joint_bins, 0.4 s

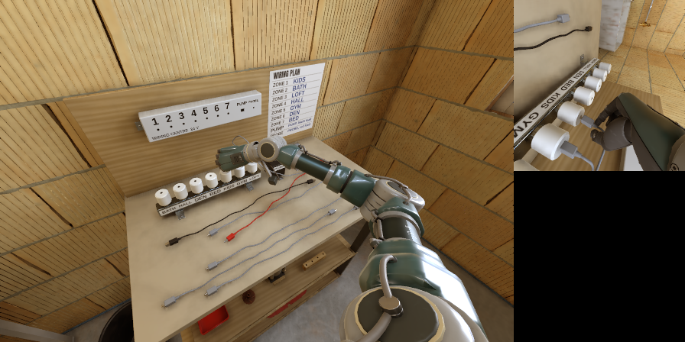R joints 44 60 -43 94 89 -36 -96, 662 -260 156, 85 -9 -51, 6 100 -7, 1, tips 15 35 124, 16 58 126, 6 43 74, -10 40 66, -21 39 60. Torso joints 749. Base. Head -33 41. Camera 124 -51 599, 64 -41 -65, -54 -84 0

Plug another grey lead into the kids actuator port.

126 127 128 128 127 130 127 0 128 129 127 128 126 127 128 128 128 128 128 128 128 128 128 128 128 128 128 128 128
